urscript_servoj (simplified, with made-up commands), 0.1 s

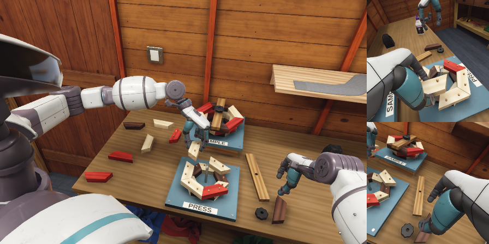R joints 89 72 -86 107 92 -46 12, 645 -313 179, -11 23 -97, 91 42 0, 32, tips 22 21 153, 22 94 155, 9 54 92. L joints 75 42 -69 96 101 -66 -14, 628 43 156, -31 -13 -94, -39 92 0, 19, tips 21 -30 153, 23 -83 155, 9 -56 78. Torso joints 558. Base. Camera 3 -376 839, 63 49 -60, 62 -78 1
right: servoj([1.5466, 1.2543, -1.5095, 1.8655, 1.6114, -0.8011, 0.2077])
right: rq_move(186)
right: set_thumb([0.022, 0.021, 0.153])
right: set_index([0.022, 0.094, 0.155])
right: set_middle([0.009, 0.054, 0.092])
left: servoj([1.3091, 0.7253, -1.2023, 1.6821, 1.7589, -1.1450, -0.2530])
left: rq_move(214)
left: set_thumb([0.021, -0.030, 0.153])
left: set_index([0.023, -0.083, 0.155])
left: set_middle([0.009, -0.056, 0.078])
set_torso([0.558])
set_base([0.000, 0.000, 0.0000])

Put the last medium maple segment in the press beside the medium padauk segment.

right: servoj([1.5478, 1.2555, -1.5085, 1.8667, 1.6115, -0.8010, 0.2080])
right: rq_move(185)
right: set_index([0.021, 0.095, 0.155])
right: set_middle([0.009, 0.055, 0.092])
left: servoj([1.3395, 0.6496, -1.2195, 1.6756, 1.7112, -1.1203, -0.1610])
left: rq_move(246)
left: set_thumb([0.023, -0.056, 0.146])
left: set_index([0.027, -0.058, 0.147])
set_base([0.000, 0.000, -0.0001])
